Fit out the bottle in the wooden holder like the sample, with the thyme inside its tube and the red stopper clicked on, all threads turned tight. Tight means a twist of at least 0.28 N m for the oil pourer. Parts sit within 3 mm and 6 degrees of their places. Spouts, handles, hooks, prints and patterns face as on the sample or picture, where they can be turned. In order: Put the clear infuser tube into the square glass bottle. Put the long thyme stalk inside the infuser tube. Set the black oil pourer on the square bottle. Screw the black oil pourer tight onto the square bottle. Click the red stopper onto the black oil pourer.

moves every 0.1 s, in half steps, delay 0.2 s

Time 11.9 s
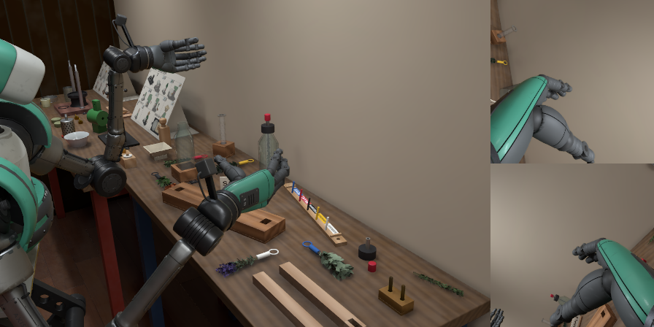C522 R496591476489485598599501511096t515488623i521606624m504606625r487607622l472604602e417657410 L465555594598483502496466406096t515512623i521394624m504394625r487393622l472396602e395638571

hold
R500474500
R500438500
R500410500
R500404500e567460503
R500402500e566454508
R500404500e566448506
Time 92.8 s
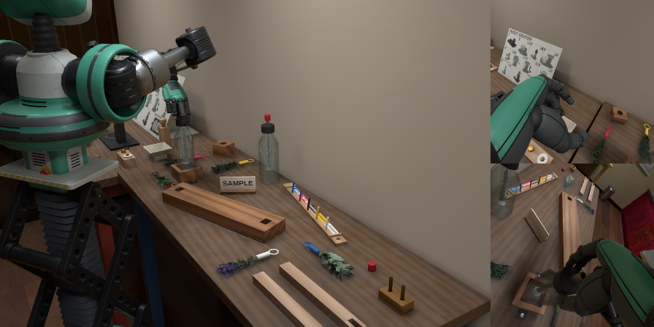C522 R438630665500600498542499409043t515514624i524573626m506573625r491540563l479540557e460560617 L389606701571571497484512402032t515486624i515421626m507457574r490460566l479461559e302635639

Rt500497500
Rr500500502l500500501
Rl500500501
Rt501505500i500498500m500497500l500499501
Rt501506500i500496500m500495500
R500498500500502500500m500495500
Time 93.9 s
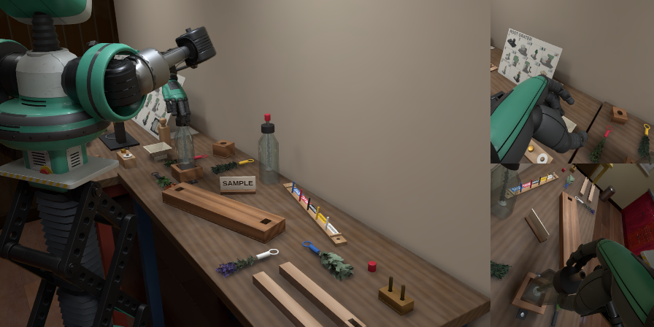C522 R438629665500600499542499409043t515517625i524576626m506575625r491540566l478539559e460560617 L389606701571571497484512402032t515486624i515421626m507457574r490460566l479461559e301635639

R500500500500504500500i500493500m500495500
R500502500500504500500i500498499m500494500
R500502500500504500500t500504500i499497499m500499500
Rt500507499i499497499m500500499r499501498l501501498
Rr499500497
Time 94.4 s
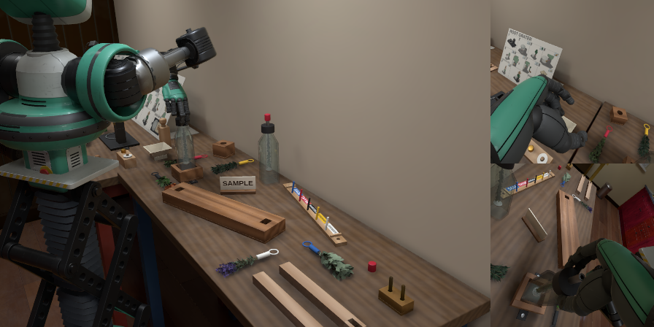C522 R438629665500600498538499408040t515513624i524569626m506569626r491540566l478539559e461561617 L389606701571571497484512402032t515486624i515421626m507457574r490460566l479461559e301635639

R500502500m500498499l501500497
Rt501504500i500495499r500500497l500500498
Rt501503500i500497499r500501499
R498500500500498500500t500501500i500499500m500499500l500500501
R498500502500496500500t499500500i500501500m500501500r500500502e496490501
R500500502500496500500t500499500i500502500m500502500e496490501
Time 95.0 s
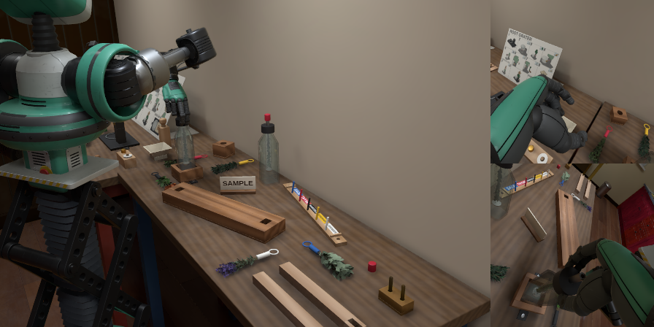C522 R438629665500600498538499407039t515515624i524570626m507570625r490541562l479540556e461561617 L389606701571571497484512402032t515486624i515421626m507457574r490460566l479461559e301635639

R500502500500496500500t500498500i500502500m500503500e500496498
R500500500500494500500t500497500i499502500m500503500e502500498
R500500500500494500500t500494500i499507500m500508500e504506497
R498500498500490500500t500494500i499512500m500510500r500500501l500500501e510522496
R497500496502488500500t501497500i500509500r500500502l500500502e515538495
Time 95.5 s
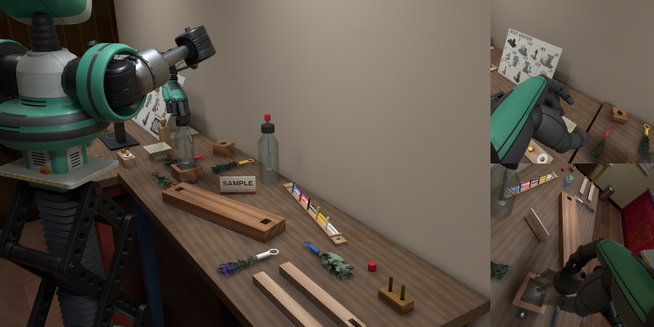C522 R438630665500600498542499409045t514513624i524573626m507574625r490540564l479539557e460560617 L389606701571571497484512402032t515486624i515421626m507457574r490460566l479461559e301635639

R500500498t501501500
hold
Rt500502500
hold
hold
hold
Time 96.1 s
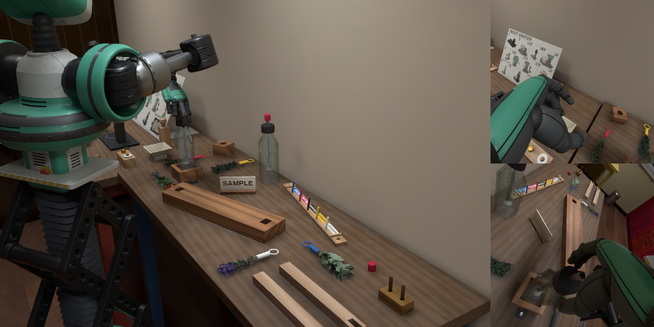C522 R438630665500600499547499412057t515511624i524583626m507583625r490540566l478539559e462565617 L389606701571571497484512402032t515486624i515421626m507457574r490460566l479461559e302635639

R500498500t500505500i500496500m500495500
R500496502498502500500
R500496502498504500500t500505500i500496500m500495500
R500498502500504500500t500504500i500495500m500495500
R500498502500504500500t500504500i500495500m500495500
R500498500500504500500t500504500i500494500m500495500e498486498
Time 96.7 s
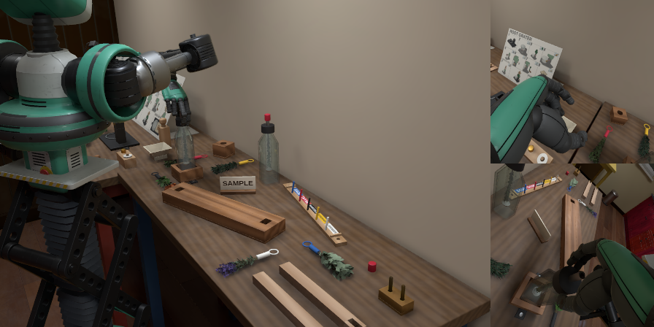C522 R438629665500600498545499411048t515516624i524579626m507578625r490540566l478539559e462565617 L389606701571571497484512402032t515486624i515421626m507457574r490460566l479461559e302635639

R500498500500504500500t500499500i500494500m500495500e496486501
Ri500494500m500495500e496486501
R500502500500504500500t500502500i500498500m500499500
Rt501507499i500498499m500500499r500500499l501500499e496488501
R500502500r500500497l501500497
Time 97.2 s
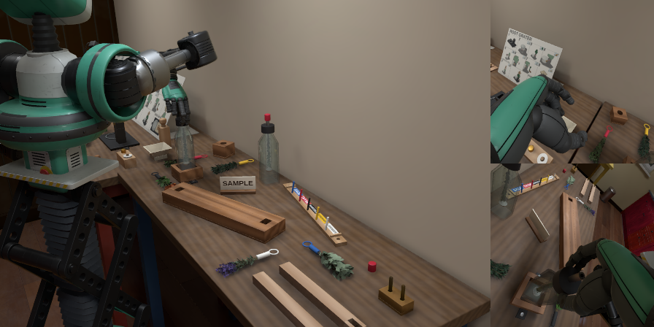C522 R438629666500600499543499410041t515515624i524571626m507571626r490540566l478539559e461563617 L389606701571571497484512402032t515486624i515421626m507457574r490460566l479461559e301635639

Rt501507499i500497499m500498499
R500502500500502500500t501505500r500500497
Rr500501498l500501498
Rr500501498
Rt501504500
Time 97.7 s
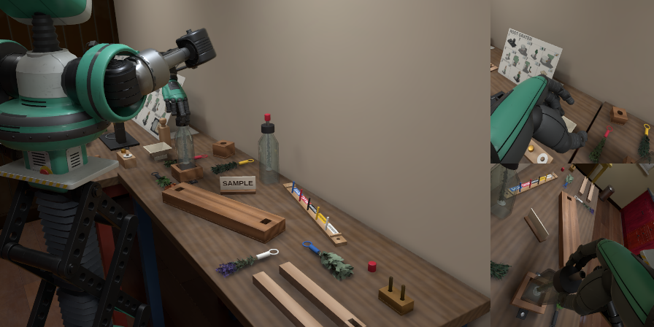C522 R438629666500600499541499409039t515518624i524573625m507572625r490540562l479539556e461561617 L389606701571571497484512402032t515486624i515421626m507457574r490460566l479461559e301635639

R500500500500498500500t500501500i500499500m500499500r500500501l500499501
R500500500500496500500t500499500i500501500m500501500r500499501l500499501
R500500500500494500500t500499500i500502500m500502500
Rt500498500i500502500m500503500e506514497
R500500500500496500500t500497500i500503500m500503500
R502500498500496500500t500494500i500507500m500507500r500500501l501500501e508518497
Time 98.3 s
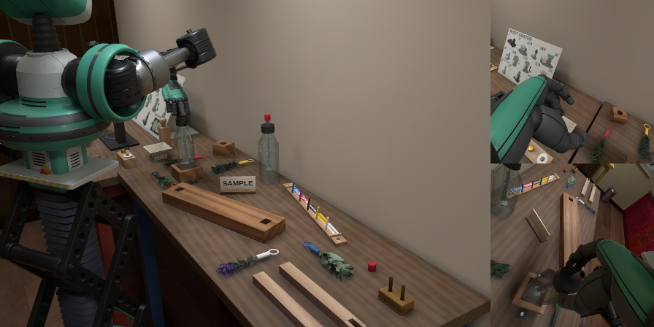C522 R438629666500600499544499410042t515517625i524574626m507574625r490540562l478539556e461561617 L389606701571571497484512402032t515486624i515421626m507457574r490460566l479461559e301635639

Ri500508500m500507500r500500502l501500502e506518499
Rm500506500
Rr500500502l500500502
Rr500500502l500500502
Rt500504500i499497500m500497500r500500502
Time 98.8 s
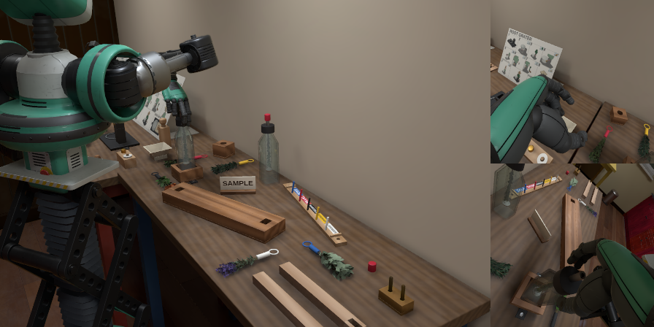C522 R438629665500600499546499411056t515511625i524582626m507582625r490540564l479539558e462565617 L389606701571571497484512402032t515486624i515421626m507457574r490460566l479461559e302636639

Rt500506500i499495500m500495500
R500498500500502500500e496486501
R500498502500504500500t500504500i500495500m500495500e494482501
R500496502500504500500t500504500i500495500m500495500e494482501
R500498500500504500500i500495500m500495500e496486501
R500498500500504500500t500504500i500494500m500495500e498488498
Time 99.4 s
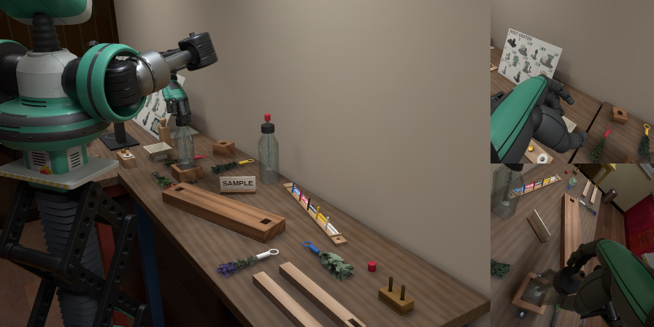C522 R438629666500600499544499410046t515516625i523578626m507577625r490540566l479539560e462563617 L389606701571571497484512402032t515486624i515421626m507457574r490460566l479461559e301635639

Rt500499500i500494500m500495500e496488501
R500498500500504500500t501502500i500499500m499499500
R500502498500504500500t501506499i500499499r500500498l500500498
R500502500500504500500r500500497
Rt501507499i500497499m500498499l500500497
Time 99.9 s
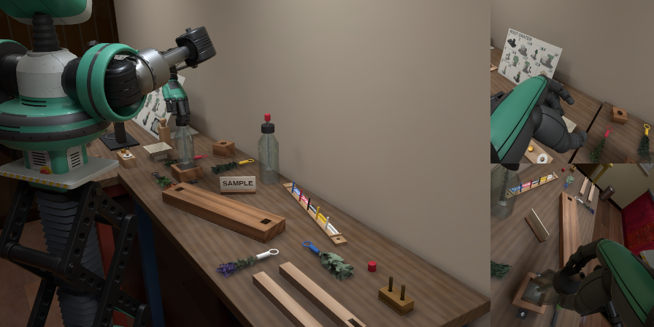C522 R438629666500600499541499409040t514516625i524572626m507572625r490540566l479539560e460560617 L389606701571571497484512402032t515486624i515421626m507457574r490460566l479461559e301635639

Rm500497499r500500497
Rr500501498l501501498
Ri499496500
Rt501504500i500497500m500498500l500500499
R500500500500498500500t500501500i500499500m500499500l500499500
R500500500500496500500t500499500i500501500m500501500r500499501l500499501
R500500500500496500500t500499500i500502500m500502500l500500501
